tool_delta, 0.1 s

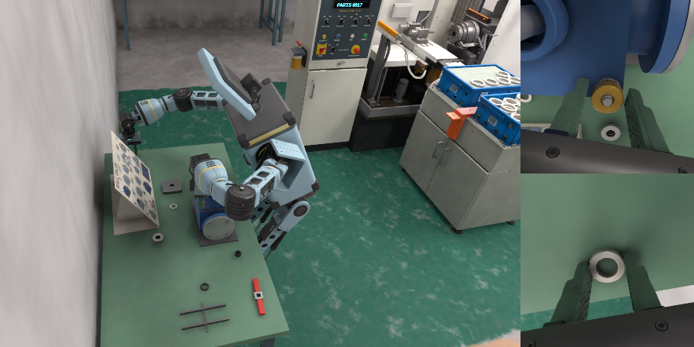R -590 1344 1760, 0 100 1, -96 0 -27, 33. L -157 1183 1241, -1 100 0, 9 0 -100, 38. Base. Camera 1357, 5 63 78, 100 -8 0

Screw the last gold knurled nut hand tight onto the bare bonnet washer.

R500500500500500500468 L500499500501501449500 B500500500
